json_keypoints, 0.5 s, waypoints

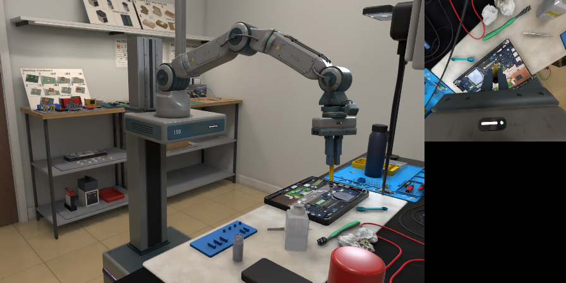R 770 10 159, 11 -5 -99, -53 -85 -1, 10. Base. Camera 1150 -848 409, -69 69 -23, 70 71 2
{"arm": {"points": [757.6, 15.7, 277.9, 778.4, 22.5, 158.9, 762.4, -3.4, 158.5]}, "base": [0.0, 0.0, 0.000]}

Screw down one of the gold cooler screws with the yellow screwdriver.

{"arm": {"points": [760.0, 41.3, 298.9, 767.0, 50.8, 179.1, 756.5, 33.9, 178.8]}}
